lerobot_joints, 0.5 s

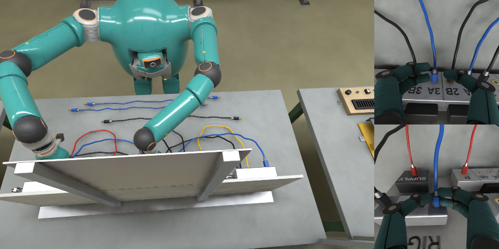R joints 109 63 -74 72 91 -83 -58, 657 -269 185, 29 2 -96, -3 100 1, 8, tips 0 -14 130, 12 9 130, -12 13 132. L joints 117 28 -92 57 101 -76 -38, 629 10 83, 15 0 -99, 0 100 0, 23, tips 0 21 129, 12 -19 131, -12 -19 131. Torso joints 437. Base. Camera 847 101 931, -43 6 -90, 7 100 3
{"right_j1.pos": 109.2, "right_j2.pos": 63.4, "right_j3.pos": -73.7, "right_j4.pos": 72.2, "right_j5.pos": 90.9, "right_j6.pos": -83.2, "right_j7.pos": -58.1, "right_grip.pos": 6, "right_thumb_x.pos": 0.0, "right_thumb_y.pos": -13.7, "right_thumb_z.pos": 130.1, "right_index_x.pos": 11.5, "right_index_y.pos": 9.3, "right_index_z.pos": 129.8, "right_middle_x.pos": -11.5, "right_middle_y.pos": 12.6, "right_middle_z.pos": 132.2, "left_j1.pos": 117.0, "left_j2.pos": 28.2, "left_j3.pos": -92.1, "left_j4.pos": 56.7, "left_j5.pos": 100.9, "left_j6.pos": -76.2, "left_j7.pos": -37.9, "left_grip.pos": 18, "left_thumb_x.pos": 0.0, "left_thumb_y.pos": 20.8, "left_thumb_z.pos": 129.4, "left_index_x.pos": 11.5, "left_index_y.pos": -19.2, "left_index_z.pos": 130.5, "left_middle_x.pos": -11.5, "left_middle_y.pos": -19.3, "left_middle_z.pos": 130.6, "t1.pos": 437.3, "forward.pos": 0.0, "left.pos": 0.0, "turn_left.pos": 0.0}

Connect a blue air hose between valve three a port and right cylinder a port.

{"right_j1.pos": 109.1, "right_j2.pos": 63.5, "right_j3.pos": -73.7, "right_j4.pos": 72.4, "right_j5.pos": 91.0, "right_j6.pos": -83.1, "right_j7.pos": -58.1, "right_grip.pos": 18, "right_thumb_x.pos": 0.0, "right_thumb_y.pos": -21.5, "right_thumb_z.pos": 130.9, "right_index_x.pos": 11.5, "right_index_y.pos": 20.3, "right_index_z.pos": 130.8, "right_middle_x.pos": -11.5, "right_middle_y.pos": 20.0, "right_middle_z.pos": 130.9, "left_j1.pos": 117.0, "left_j2.pos": 28.1, "left_j3.pos": -92.1, "left_j4.pos": 56.6, "left_j5.pos": 100.9, "left_j6.pos": -76.3, "left_j7.pos": -37.9, "left_grip.pos": 18, "left_thumb_x.pos": 0.0, "left_thumb_y.pos": 20.7, "left_thumb_z.pos": 129.4, "left_index_x.pos": 11.5, "left_index_y.pos": -19.1, "left_index_z.pos": 130.6, "left_middle_x.pos": -11.5, "left_middle_y.pos": -20.0, "left_middle_z.pos": 131.0, "t1.pos": 437.4, "forward.pos": -0.6, "left.pos": 0.0, "turn_left.pos": 0.0}
